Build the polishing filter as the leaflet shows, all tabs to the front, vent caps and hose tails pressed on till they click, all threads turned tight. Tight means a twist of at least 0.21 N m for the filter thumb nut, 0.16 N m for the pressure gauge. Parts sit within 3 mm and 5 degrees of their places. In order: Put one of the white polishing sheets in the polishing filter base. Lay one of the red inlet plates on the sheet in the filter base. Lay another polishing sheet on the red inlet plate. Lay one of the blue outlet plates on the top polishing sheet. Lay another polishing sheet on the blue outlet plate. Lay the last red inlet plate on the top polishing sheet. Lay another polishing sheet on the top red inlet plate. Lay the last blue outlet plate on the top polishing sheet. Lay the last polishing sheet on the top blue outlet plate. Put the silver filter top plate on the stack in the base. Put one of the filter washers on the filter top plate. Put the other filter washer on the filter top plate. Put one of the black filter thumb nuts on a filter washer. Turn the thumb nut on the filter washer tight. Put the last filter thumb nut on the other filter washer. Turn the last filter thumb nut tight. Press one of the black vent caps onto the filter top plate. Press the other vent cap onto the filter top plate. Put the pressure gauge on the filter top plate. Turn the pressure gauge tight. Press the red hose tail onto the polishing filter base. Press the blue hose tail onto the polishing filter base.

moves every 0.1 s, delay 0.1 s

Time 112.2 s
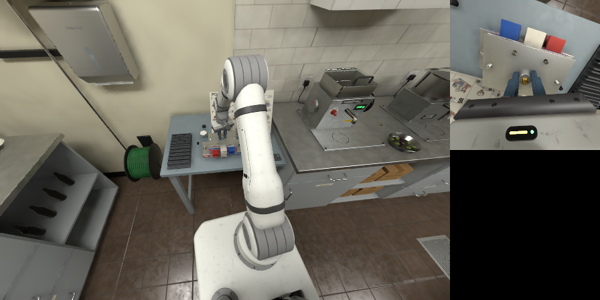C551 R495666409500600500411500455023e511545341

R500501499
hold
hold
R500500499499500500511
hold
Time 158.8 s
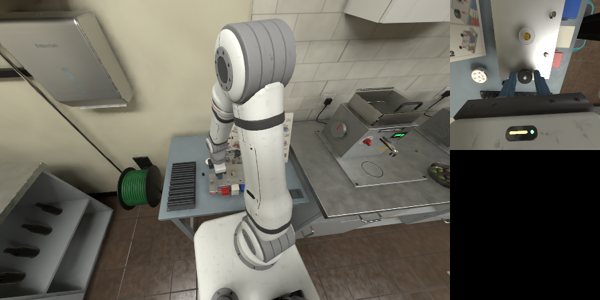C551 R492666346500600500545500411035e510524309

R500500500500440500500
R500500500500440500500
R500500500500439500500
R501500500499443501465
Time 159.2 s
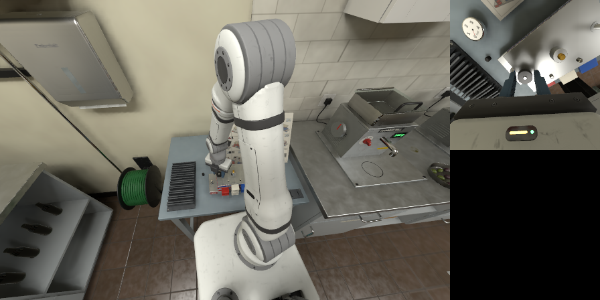C551 R492666346500600500598500479035e510524309

R500500500499464500500
R500500500500487500500
hold
R500499500500504500500
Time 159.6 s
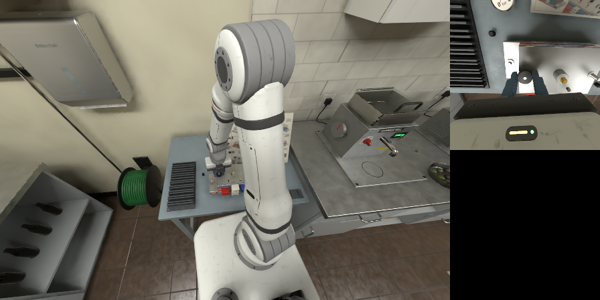C551 R492666346500600500598500522029e510524310

R500500500500525500500
R500500500501548500500
R500500500501559500500
R500500500500560499500
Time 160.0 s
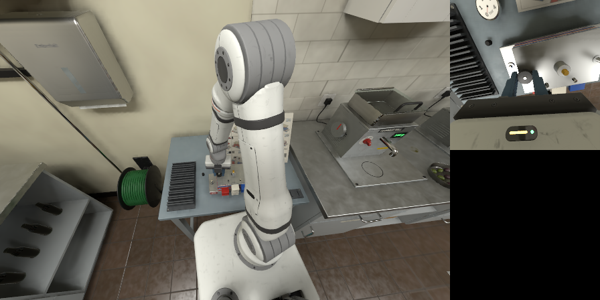C551 R492666346500600500599500487029e510524310

R500500500500561499500
R500500500500561499500
R500500500500561499500
R500500500500561499500
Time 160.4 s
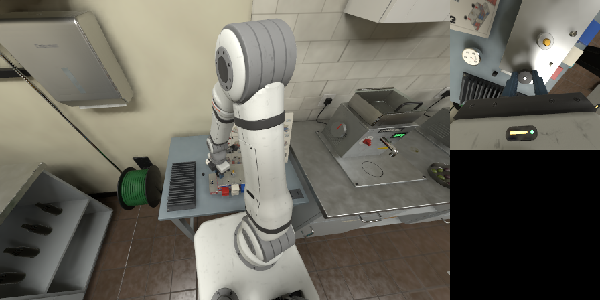C551 R492666346500600500541500409029e510524310

R500500500500560499500
R500500500500560499500
R500500500500561499500
R500500500500561499500
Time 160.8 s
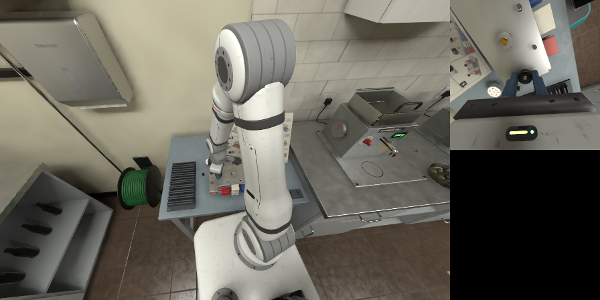C551 R492666346500600500466500406029e510524310

R500500500500561499500
R500500500500561499500
R500500500501561499500
R500500500501561499500
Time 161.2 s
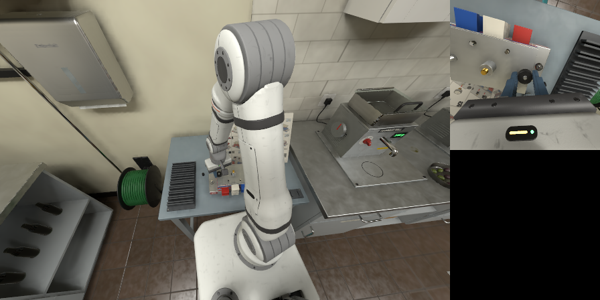C551 R492666346500600499405500469029e509524310

R500500500501561499500
R501500500500561499500
R501500500500560499500
R501500500500560499500
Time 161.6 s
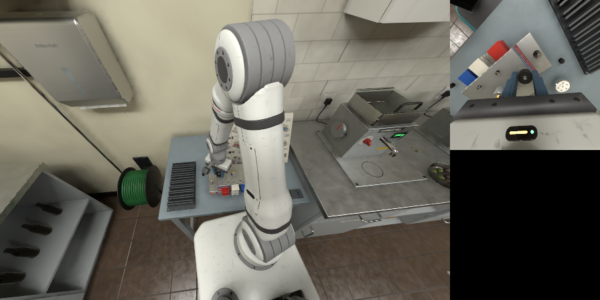C551 R492666346500600500423500564029e510524310

R501500500500561499500
R501500500500561499500
R501500500500561499500
R501500500499561499500
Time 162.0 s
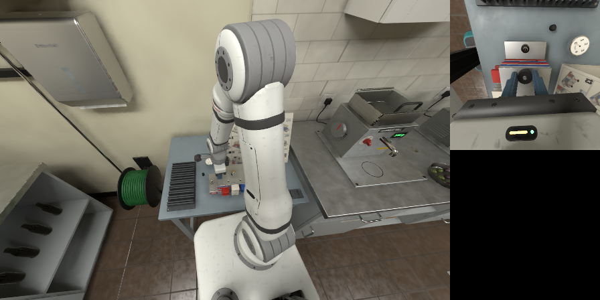C551 R492666346499600500490500600029e510524310

R501500500499561499500
R501500500499556499500
R501500500500536499500
hold
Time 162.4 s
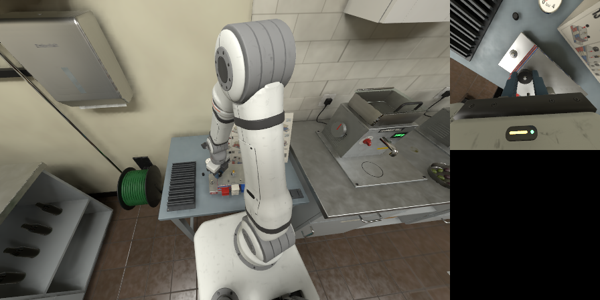C551 R492666346500600500570500571029e510524310

hold
hold
R501500500500500499510
R501500500500500499506
hold
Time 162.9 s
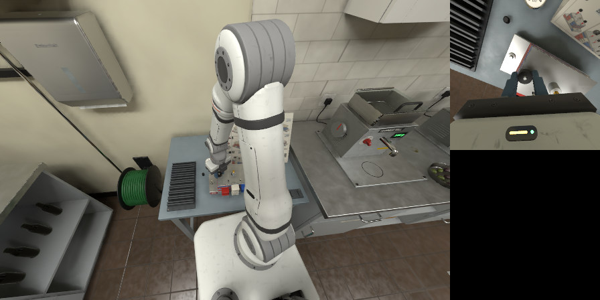C551 R492666346500600500578500562029e510524310

R500499500500500500500
R499499500500487500500
R500500500500463500500
R500500500500445500500
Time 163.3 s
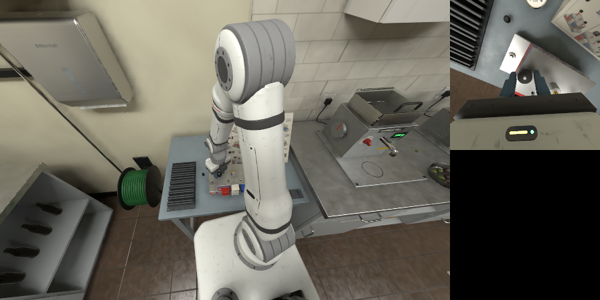C551 R492666346500600500574500568035e510524310

R500500500499440500500
R500500500499439500500
R500500500499439501500
R500500500500439501500
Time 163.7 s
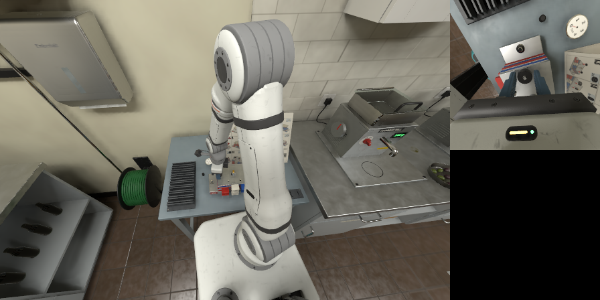C551 R492666346501600500498500600035e509524310

R501499500500440501500
R500499499500440500500
R500500500500439500500
R500500500499439500500
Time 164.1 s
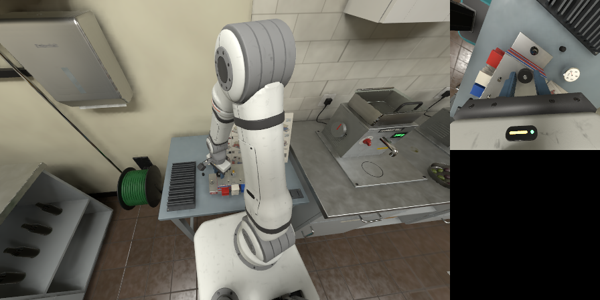C551 R492666346500600500421500562035e509524310

R500500500499439500500
R500500500500439500500
R500500500500439501500
R500500500499440500500
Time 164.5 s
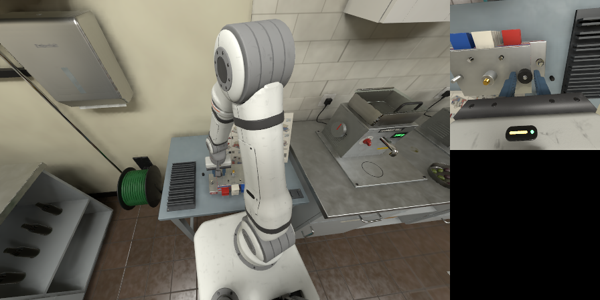C551 R492666346501600500403501476035e509524310

R500500500499440500500
R500500500500439500500
R500500500500439501500
R500499500500439501500
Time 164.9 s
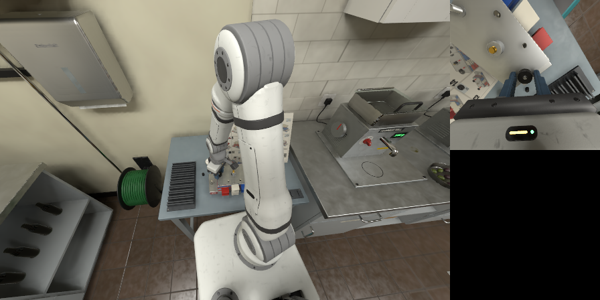C551 R492666346501600500458500409035e509524310

R500500500500439500500
R500500500500439500500
R500500499499440500500
R501499500500440500500
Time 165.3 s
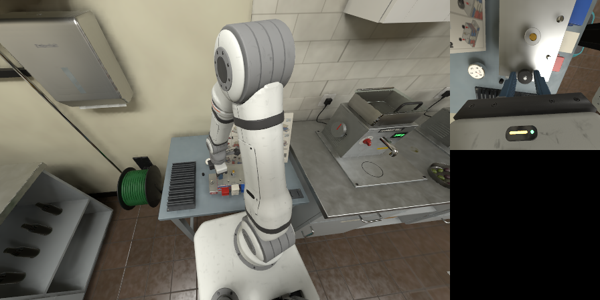C551 R492666346500600500545500411035e509524310

R500500500500439501500
R500500500500439501500
R500500500500439500500
R500500500500453500465
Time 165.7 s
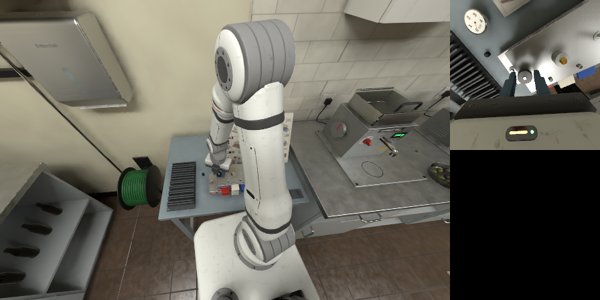C551 R492666346500600500598500479035e510524310

R500500500500477500500
R500500500500494500500
hold
R500499500500513500500
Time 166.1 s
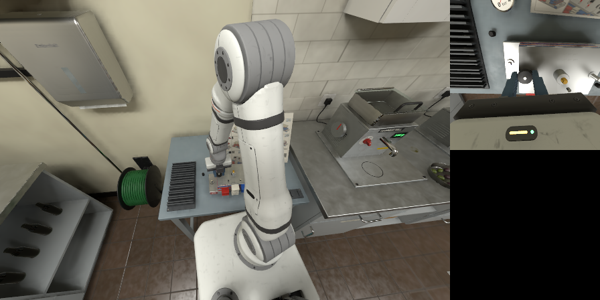C551 R492666346500600500598500522028e509524310

R500500500500537500500
R500500500500555500500
R500500500500560500500
R500500500500561499500
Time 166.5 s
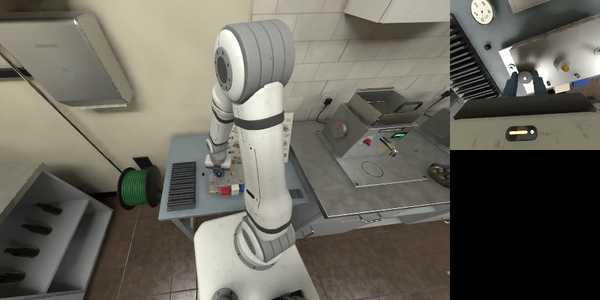C551 R492666346500600500597500476028e509524310

R500500500500561499500
R500500500500561499500
R500500500500561499500
R500500500500560499500
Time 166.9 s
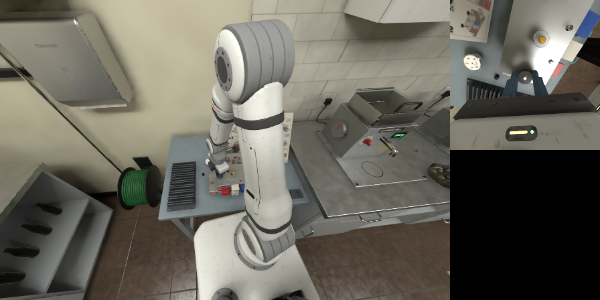C551 R492666346500600500531500405028e509524310

R500500500500560499500
R500500500500561500500
R500500500501561500500
R501500500501561499500
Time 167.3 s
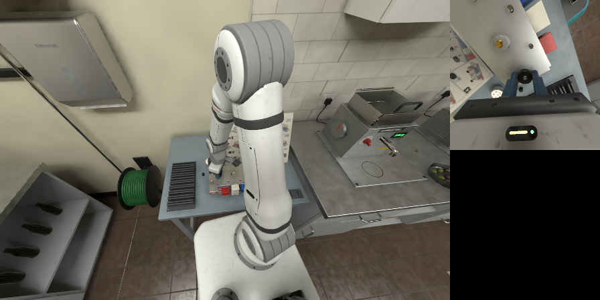C551 R492666346500600500455500411028e509524310

R501500500500561499500
R501500500500561499500
R501500500500561499500
R501500500500561499500
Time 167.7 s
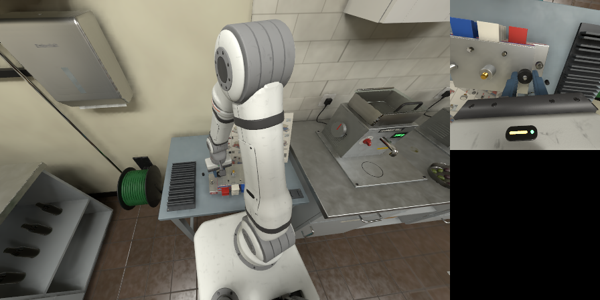C551 R492666346500600500402500480028e510524310

R501500500500560498500
R501500500500560498500
R500500500500561499500
R500500500500561499500
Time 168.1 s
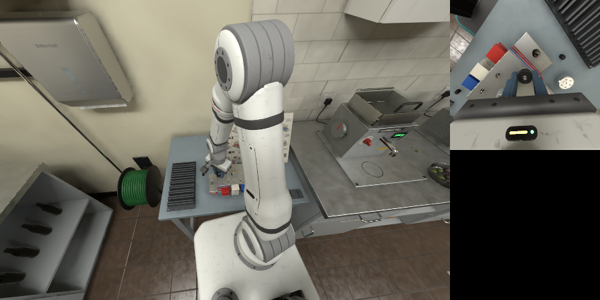C551 R492666346500600500423500563028e510524310

R500500500500561499500
R500500500500561499500
R500500500500561500500
R500500500500561500500
